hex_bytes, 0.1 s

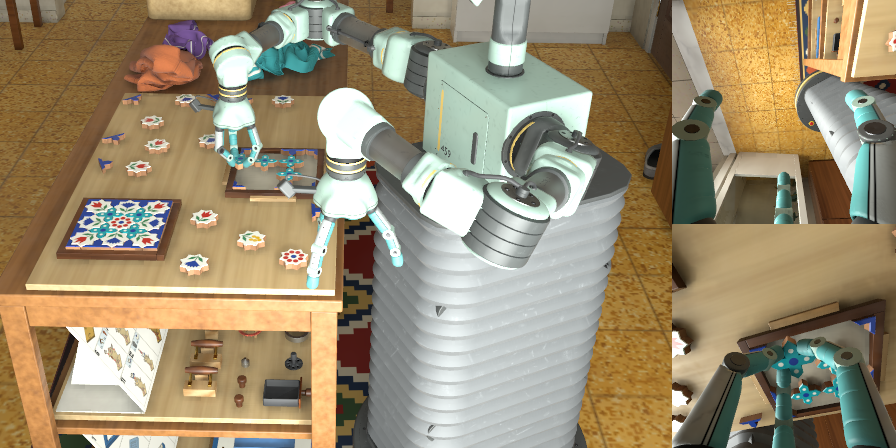R -211 946 1734, -1 100 0, 75 1 67, 21, tips 0 -8 146, 21 12 146, -20 12 146. L 21 793 1146, 0 100 0, -42 0 91, 142, tips 0 82 147, 71 -41 147, -71 -41 147. Base. Camera 1018, 1 54 84, 100 -1 0

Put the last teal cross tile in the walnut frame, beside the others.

7BD839832800800800F42800800800800800800800800800800800800800800800000800800800800800800800800800800800800
